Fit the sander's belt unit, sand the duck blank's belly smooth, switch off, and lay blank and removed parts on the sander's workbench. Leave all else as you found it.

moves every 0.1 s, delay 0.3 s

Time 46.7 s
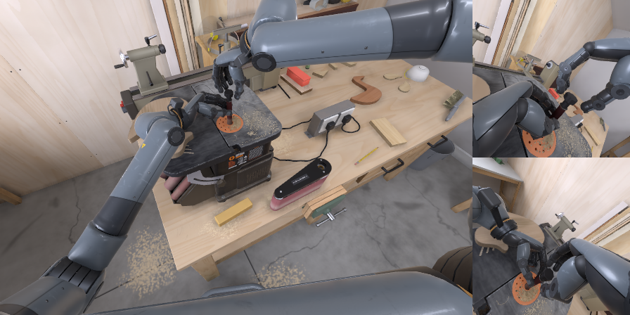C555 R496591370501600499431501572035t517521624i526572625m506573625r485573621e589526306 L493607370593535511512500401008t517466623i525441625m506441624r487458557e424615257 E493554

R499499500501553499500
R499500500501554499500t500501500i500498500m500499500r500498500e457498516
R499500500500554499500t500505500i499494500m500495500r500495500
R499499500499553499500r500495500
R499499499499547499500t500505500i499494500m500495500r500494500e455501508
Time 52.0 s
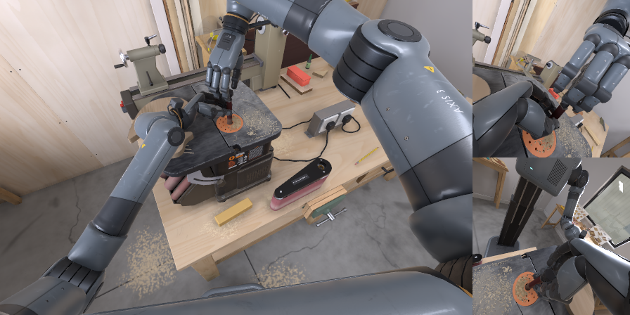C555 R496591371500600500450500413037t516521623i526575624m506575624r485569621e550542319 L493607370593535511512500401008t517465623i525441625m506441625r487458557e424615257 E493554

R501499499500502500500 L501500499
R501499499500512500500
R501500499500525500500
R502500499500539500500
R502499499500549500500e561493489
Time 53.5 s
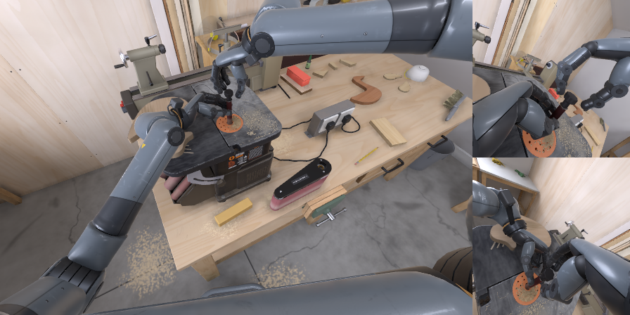C555 R497591371501600499418501557036t516520623i526572625m506573624r485572621e589527307 L493607370593535511512500401008t517466623i525441625m506441625r487458557e424615257 E493554

R499499501501551500500
R498499500500553500500
R498499500500554499500
R499499500500554499500t500504500i500495500m500496500r500495500e452500516
R499499500500554499500
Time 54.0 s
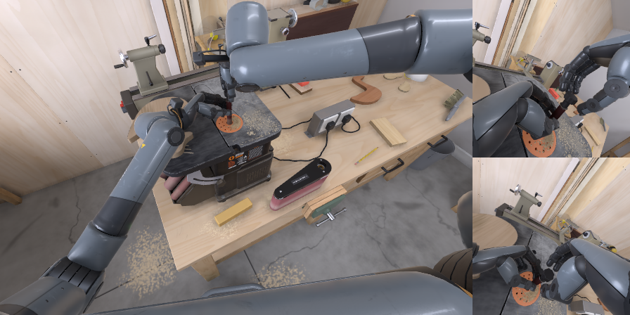C555 R496591370499600499492500600036t516520623i526572625m506573624r485572621e585530310 L493607370593535511512500401008t517466623i525441625m506441625r487458557e423615257 E493554

R500499499500549498500t500504500i500495500m500496500r500495500
R500500499500540498500t500503500i500495500m500496500r500495500e460500505
R500500499500527499500t500503500i500495500m500496500r500495500e471488500
R500499499500513499500t500503500i500495500m500496500r500495500
Rt500503500i499495500m500496500r500495500e493494499
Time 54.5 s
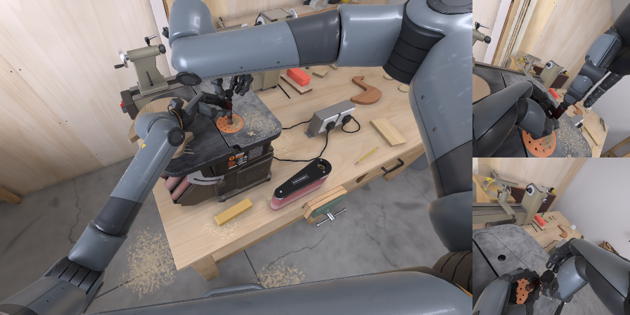C555 R496591370499600500576501565027t517524623i525567625m506568624r486567621e563532317 L494607370593535511512500401008t517466623i525441625m506441625r487458557e424615257 E493554

Rt500503500i500499499m500495500r500495500
Rt500499500m500495500r500495500
Rt501505499i500495499m500499500
R500500499500494500500t502520494i499486496m500496497e503493498
R500500499500483500500t504533488i498479493m500492496
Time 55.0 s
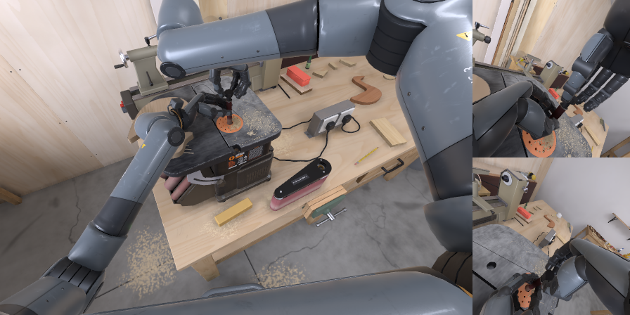C555 R496591371500600500587500550020t517527623i525563625m506563625r486560621e554529317 L493607370593535511512500401008t517466623i525441625m506441625r487458557e424615257 E493554

R501499498500470500500t503529489i498482493
R501499499500457501500
R502500499500449501500t504530487i498479491m500489495 L501499499
R503499499500446501500t506534485i498478491m500488495
R503500499500446500500t506535483i498477490e547501485
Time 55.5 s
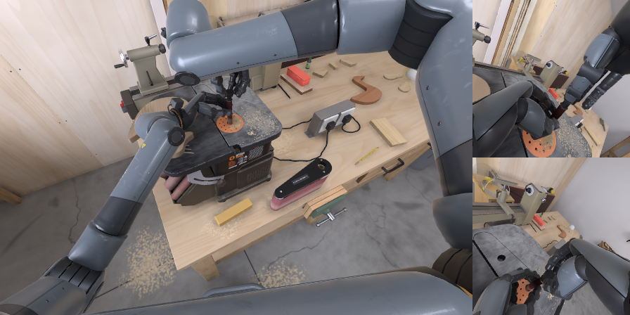C555 R496591370500600500566500575016t516530623i525562625m506564625r487557621e560526316 L494607370593535511512500401008t517466623i525441625m506441625r487458557e424615257 E493554

R504500499501446500500
R504499500501448501500 L501500499
R504499500500451501500e523499487
R504499501500455500500
R504499501500458500500t506534484i498476490m500487494
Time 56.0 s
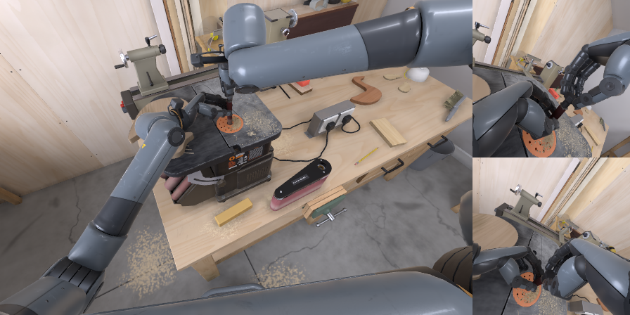C555 R496592370500600500472500596015t516531623i525562625m506564625r487557621e583527310 L494608370593535511512500401008t517466623i525441625m506441625r487458557e424615257 E493554

R504499502500460500500
R504499502500461500500e495511506
R503499502500460500500e489515510
R503499502500458500500
R502499502500454500500
